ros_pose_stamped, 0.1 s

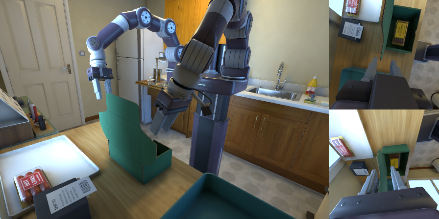R 564 -165 273, 9 37 -92, -99 -4 -11, 38. L 572 193 254, 12 -38 -92, -99 -4 -11, 38. Base. Camera 881 495 469, -69 -64 -34, -69 72 4
right_pose: {position: {x: 0.5639, y: -0.1655, z: 0.2732}, orientation: {x: -0.716, y: 0.670, z: 0.097, w: 0.170}}
right_gripper: {position: 0.0379}
left_pose: {position: {x: 0.5716, y: 0.1929, z: 0.2538}, orientation: {x: 0.698, y: -0.687, z: 0.179, w: 0.095}}
left_gripper: {position: 0.0380}
base: {forward: 0.0000, left: 0.0000, turn_left: 0.000}

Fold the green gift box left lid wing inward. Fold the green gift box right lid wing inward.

right_pose: {position: {x: 0.5902, y: -0.1627, z: 0.2428}, orientation: {x: -0.716, y: 0.669, z: 0.098, w: 0.172}}
left_pose: {position: {x: 0.5837, y: 0.1931, z: 0.2359}, orientation: {x: 0.698, y: -0.686, z: 0.184, w: 0.091}}
